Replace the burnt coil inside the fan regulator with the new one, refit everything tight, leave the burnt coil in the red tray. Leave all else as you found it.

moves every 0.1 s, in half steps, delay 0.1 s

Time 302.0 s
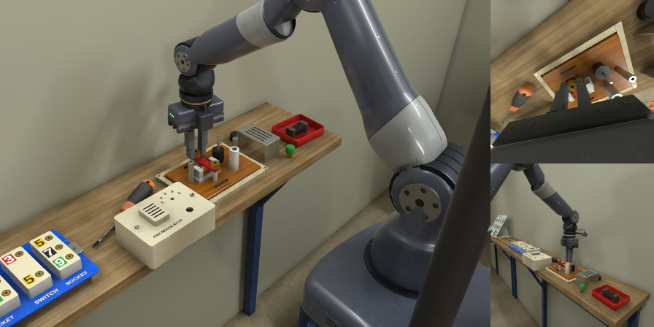C535 R480670495500600500581500558018e532557454

hold
R502498499500550500500
R502498499500598500500
R502498499498614501500
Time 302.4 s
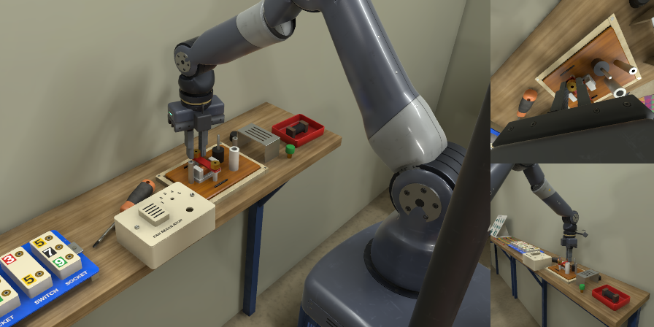C535 R480670495500600500593500536017e532557454

R503498500498616501500
R503498500497618500500
R502498499498620501500
R502498499498618501500
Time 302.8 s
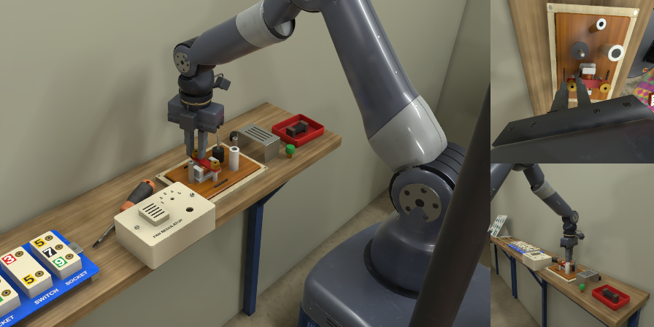C535 R480670495500600500588500452017e532557454

R502498499498618501500
R503498500498618501500
R503498500497618502500
R503498500497620502500
